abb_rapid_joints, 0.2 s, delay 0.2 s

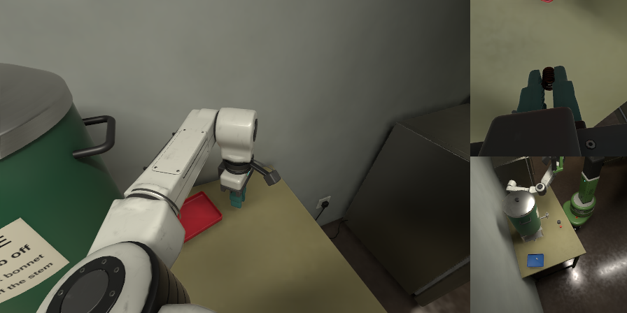R joints -47 76 88 80 -76 -90 -79, 861 34 148, -1 0 -100, 72 -69 0, 14. Torso joints 454. Base. Head -20 40. Camera 522 166 605, 72 -26 -64, -34 -94 0
MoveAbsJ [-47.0,75.8,88.3,80.2,-76.2,-89.5,-79.4], vmax, fine, tool0;
g_MoveTo 13.8;
Set_torso [454.1];
Set_base [0.0,0.0,0.0];
Set_head [-20.0,40.1];

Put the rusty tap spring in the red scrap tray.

MoveAbsJ [-43.2,70.6,88.5,63.1,-72.1,-82.7,-67.1], vmax, fine, tool0;
g_MoveTo 9.4;
Set_base [0.0,-0.1,0.0];
